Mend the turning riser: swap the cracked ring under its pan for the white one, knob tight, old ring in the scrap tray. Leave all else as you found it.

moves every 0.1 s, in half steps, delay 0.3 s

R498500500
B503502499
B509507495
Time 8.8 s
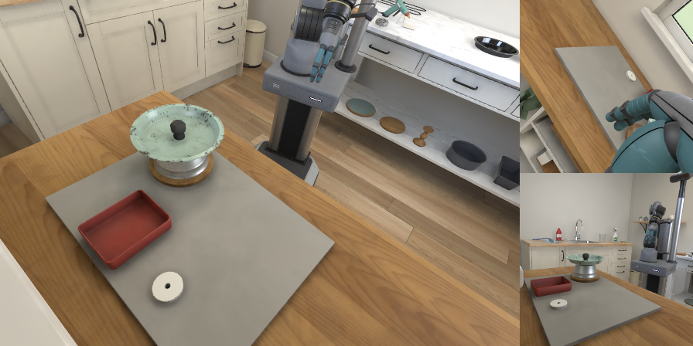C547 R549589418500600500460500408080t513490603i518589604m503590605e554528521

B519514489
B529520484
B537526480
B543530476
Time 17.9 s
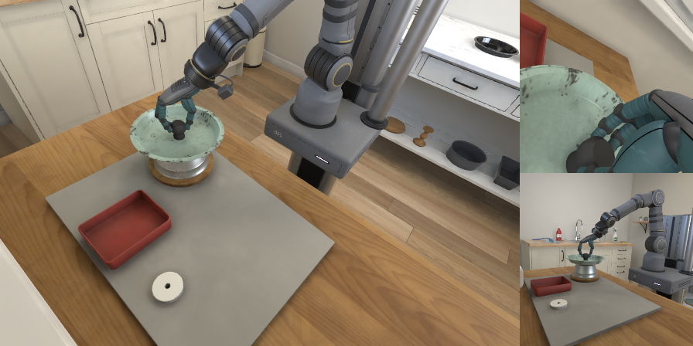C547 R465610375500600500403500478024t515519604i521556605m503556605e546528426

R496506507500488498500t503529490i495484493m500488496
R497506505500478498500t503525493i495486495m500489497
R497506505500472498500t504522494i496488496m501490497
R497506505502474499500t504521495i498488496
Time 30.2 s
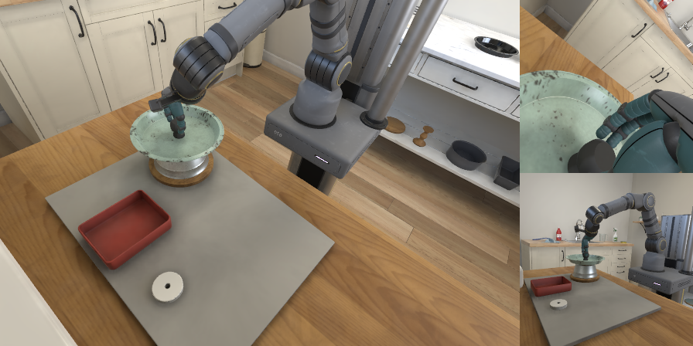C547 R465609375500600500444500583035t513515605i518563606m504563605e533536408

Rt500506499i500497499
Rt501514497i499494498m500498499
Rt501515497i499493498m500497499
hold
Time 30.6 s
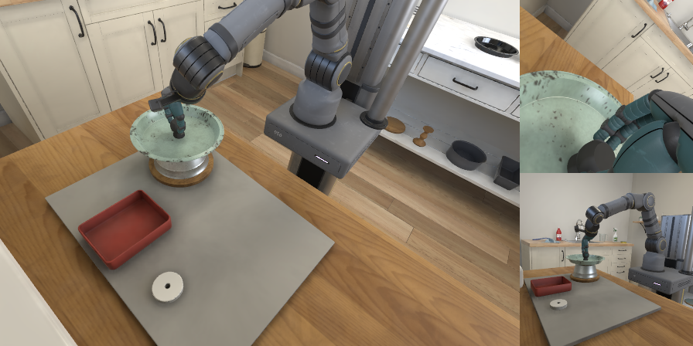C547 R464609375500600500444500583030t513515605i518557606m504559605e533536408

R500500502500480500500i500491498m500495499
R500500500500446500500
R500500500500418500500
R502498500500404500500t500514497
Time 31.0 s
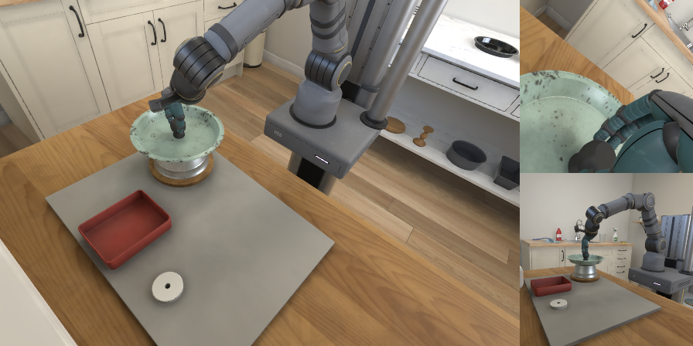C547 R464609375500600500443500582027t512518604i518557606m503559605e533536408

R502498500500400500500t500516496i499492497m500495498
R502498500500400500500t499517496i499490497
R501500502500398500500t499518495
R501500502500398500500m501495498
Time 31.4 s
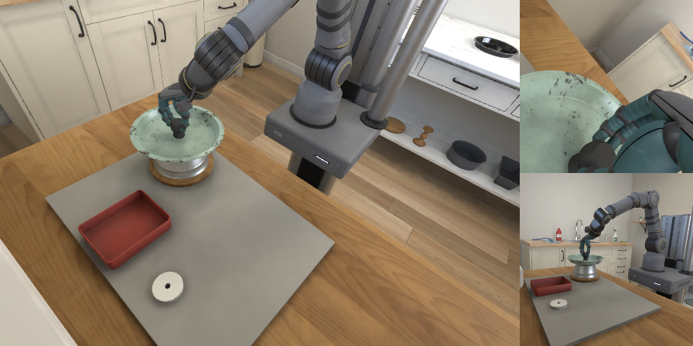C547 R465609375500600500412500548025t514519604i518556605m503558605e539532415

R501500502500404500500
R499498504500416500500
R499498504500424500500t498516496i499489497m500494498
R499500504500428500500
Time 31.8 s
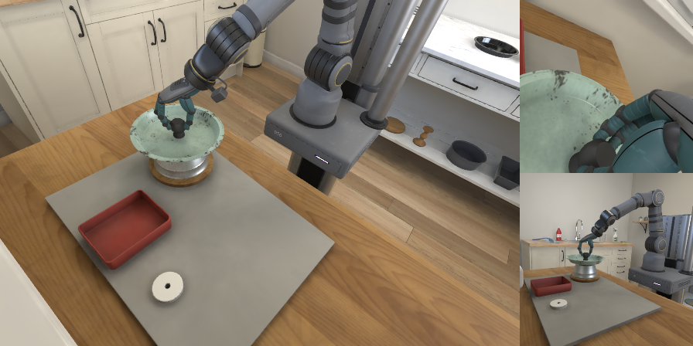C547 R465609374501600500401501488025t515520604i518556605m503559605e545529425

R497500503500428502500
R497500503498426501500
R497498503498418500500t497516496
R497498503498408500500
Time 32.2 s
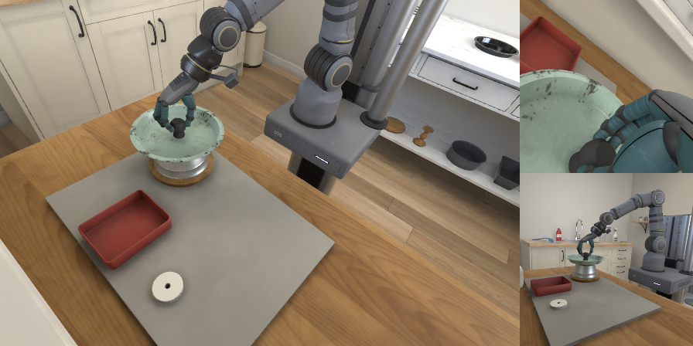C547 R466609375501600501417501445025t515520604i518557605m503559605e546528428

R495498503498402500500
R495498503498398501500
R495498503498398500500
R495498503498398500500t496516495
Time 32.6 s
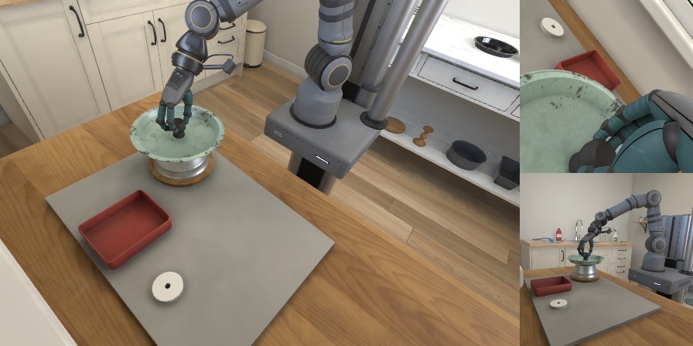C547 R466609375501600501454501411025t514520604i518557605m503559605e542529428

R497500503500398500500e419540493
R497500503500404500500
R495498503498434500500
R496494501499466498500t500516496m501492498
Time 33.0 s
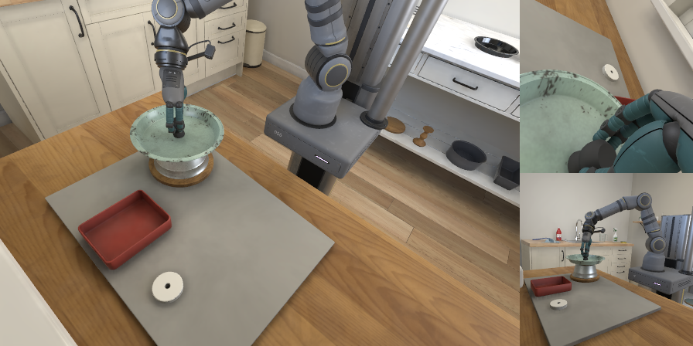C547 R466608375500600501506501400025t513520604i518556605m503559605e530533425

hold
hold
Rt501514497i499491498m501493498
Rt501511498i499493498m500494498
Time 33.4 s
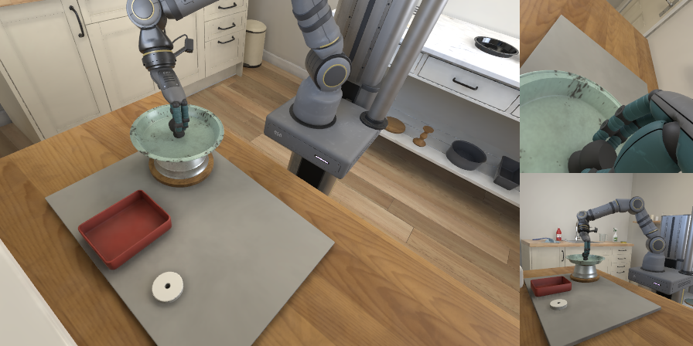C547 R466608376500600500548500412025t511520604i518556605m503560605e520538425

hold
hold
hold
hold
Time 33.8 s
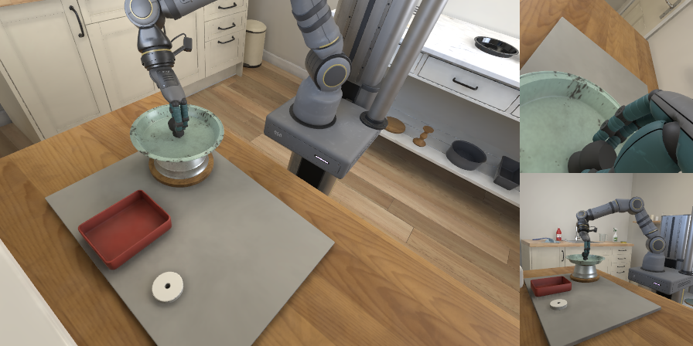C547 R466608376501600500548500413026t511519604i518556605m504559605e520539424

R498498500
hold
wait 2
R500482498
R502462492
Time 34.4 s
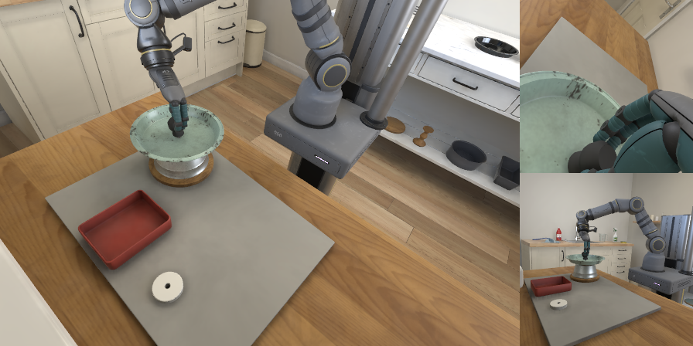C547 R466608376501600500548500412026t511519604i518556605m503559605e520539424

R508438473500498502500t502512497
R518432449
R532454417500496500500
R539486394500496500500
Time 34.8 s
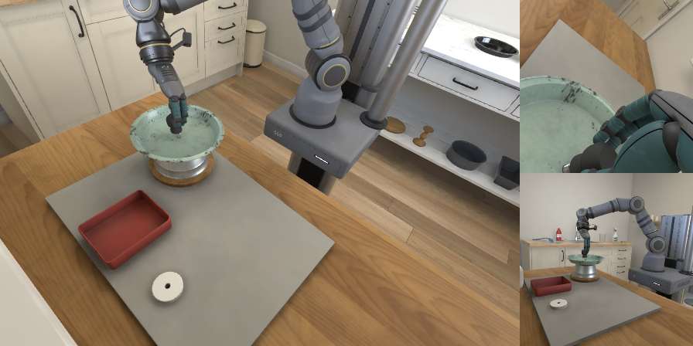C547 R466604375500600500548500412025t511519604i518555605m503559605e520538424

R544516381500496500500
R545530379500496500500
R545536377t501512497
R545538379500496500500t502514497i500493498m501494498
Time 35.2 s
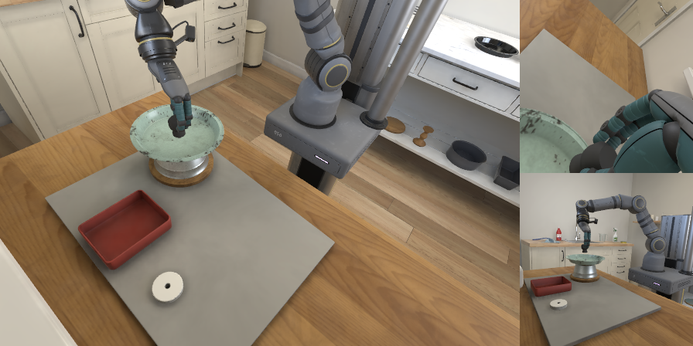C547 R471597360500600500550500414025t512519604i518555605m503559605e522538421

R545542379t502516496i500492497m501493497
R544546383498496500500t502517496i499491497
R542560391
R537576404498496500500m500493498
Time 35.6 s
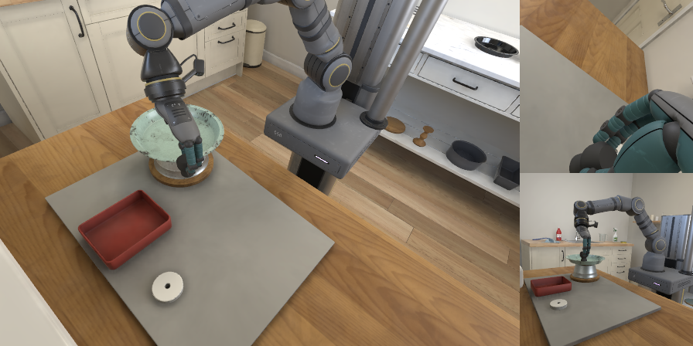C547 R479603339500600501552501415025t512519604i518555605m504559605e520542413

R527596428
R517604455
R507590477500498502500
R505566489
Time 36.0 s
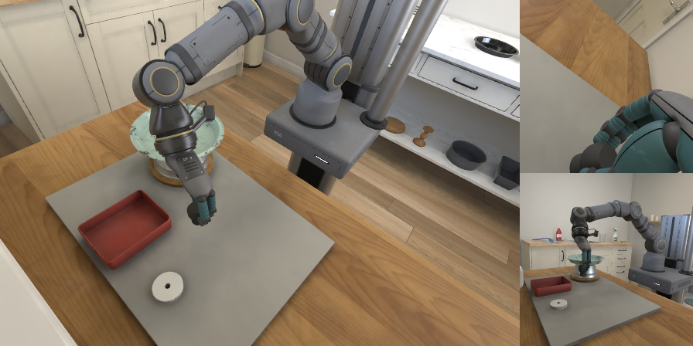C547 R487615320500600501554500416024t512520604i517555605m504559605e518550402

R501544494t501514497i500493499m500494498
R500530498t501511497i500495499m500495498
hold
R500506502
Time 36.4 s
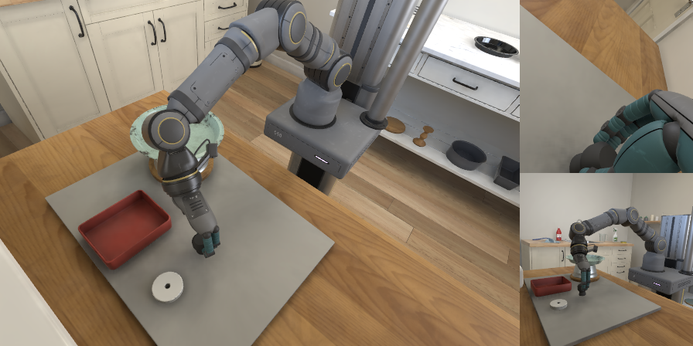C547 R489630315500600501555501417024t512520604i517555605m504559605e515558396

R498500501
hold
hold
Rt501509499i500496499m500496499
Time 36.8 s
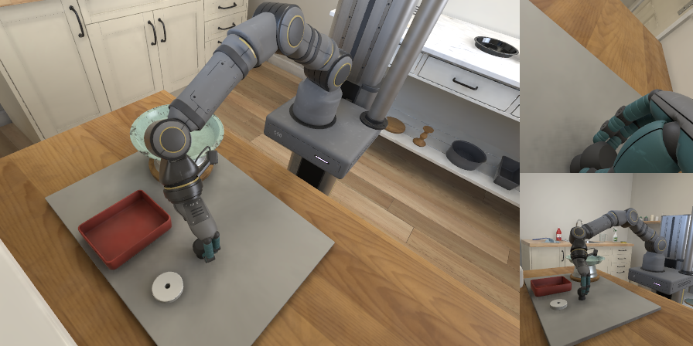C547 R489633315500600500555501417025t512519604i518555605m503559605e514559395

Rt500503500i500499500m500499500
R500496500t500499500i500501500m500501500
R500492500i500501500m500501500
R500472502t500498500i500502500m500502500
R501450504503498503500t500498500i500503500m500503500
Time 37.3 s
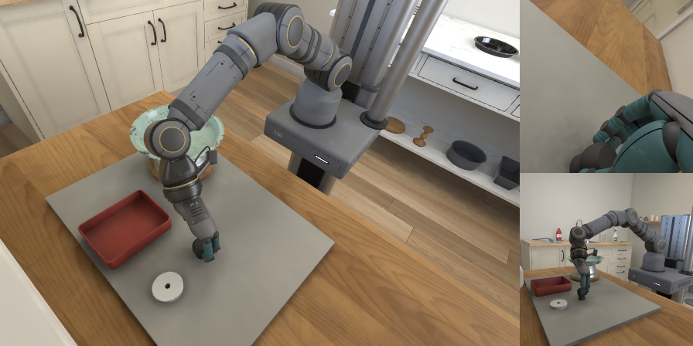C547 R488633315500600500555501417026t512518604i518556605m503559605e514559395

R501436515512492509500t500495500i500507500m500505500
R504434526523486516500t500496500i500507500
R506442543530482521500i500506500
R507454557531480524500i500503500
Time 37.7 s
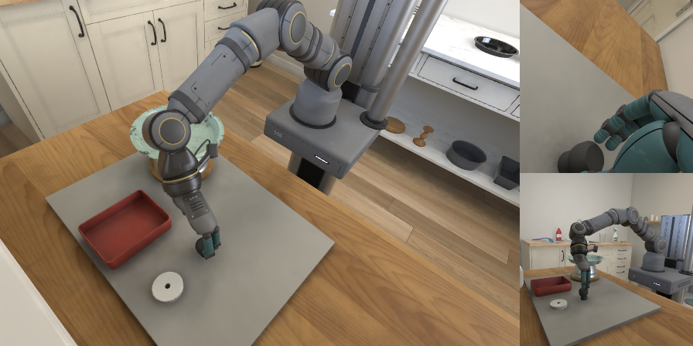C547 R489627316499600502556502417031t512516604i518559605m503562605e515558396

R508464570531480526500
R509472576531480526500
R508476578531480526500
R508478578531480528500
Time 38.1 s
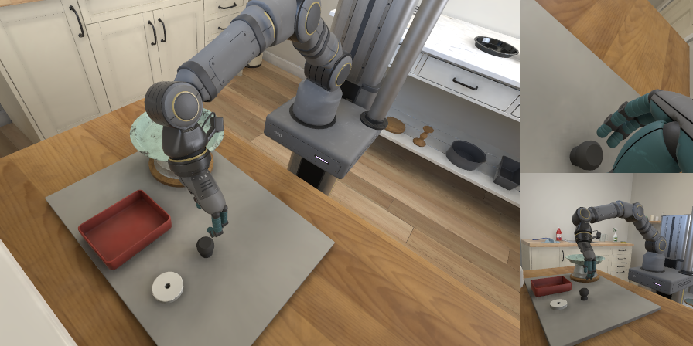C547 R489618324485597517563523426040t512513604i518565605m503565605e521552396

R510478580528480529500
R510478580528480529500
R510478582526480531500
R510480580526480531500
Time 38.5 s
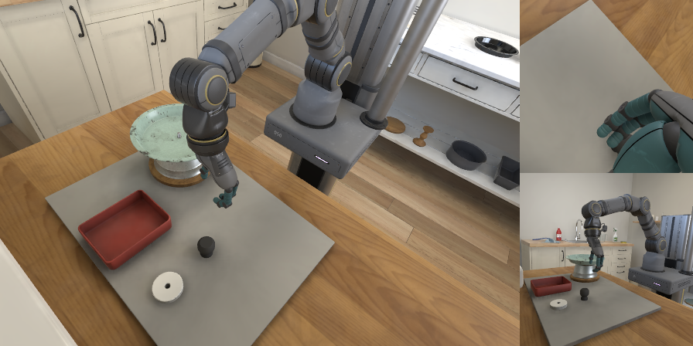C547 R490613338466589531565546440040t512513604i518565605m503566605e528544400

R508482572522482528500
R507486557517486523500
R504492534511492513500
R500496516
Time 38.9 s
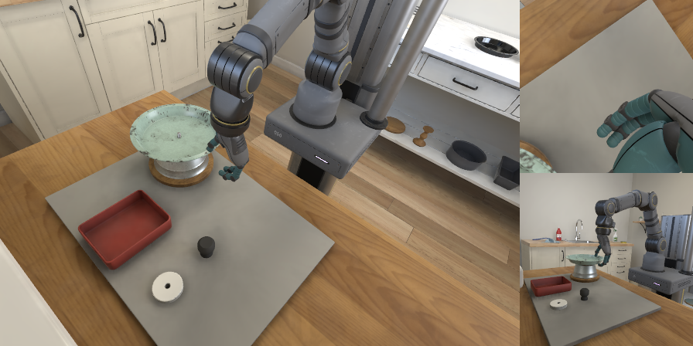C547 R491609352446575538561566456040t512513604i518565605m503566605e537536407

hold
R498500500500500500500
hold
R498502501t500503500i500497500m500497500
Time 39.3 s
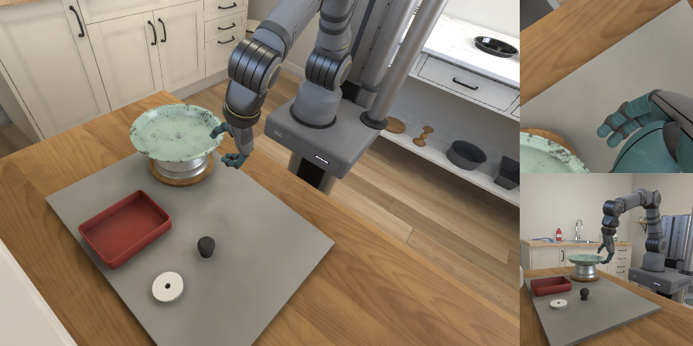C547 R492607358439568540557573463040t512513604i518565605m503566605e541533411

R492508506t500505500i500495500m500495500
R485518511t500505500i500495500
R480524514t500505500i500495500m500495500
R478524515t500504500i500495500m500495500
R478522515t500504500i500495500m500495500
R478520513t500504500i500495500m500495500
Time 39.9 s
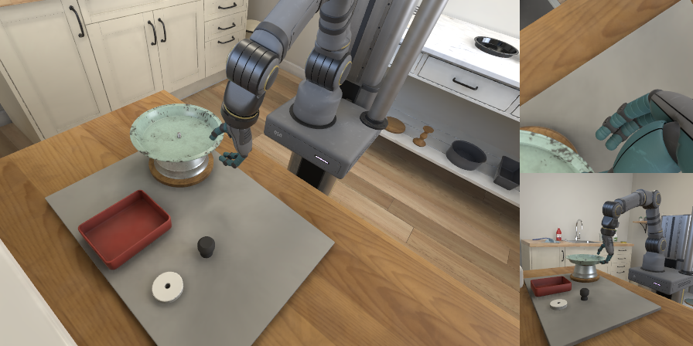C547 R490609359439568540557573463032t512517604i518561605m503561605e541533411

R483514510t500504500i500495500m500495500
R488506507t500504500i500495500m500495500
Rt500504500i500494500m500495500
Rt500504500i500494500m500495500
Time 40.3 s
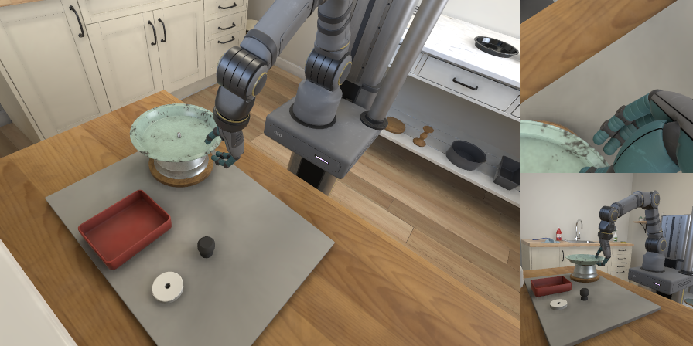C547 R487613362439568540557573463021t512521604i518555605m503556605e539534411

Rt500505500i500494500m500495500
Rt500505500i500494500m500495500
Rt500505500i500495500m500495500
Rt500505500i500498499m500495500
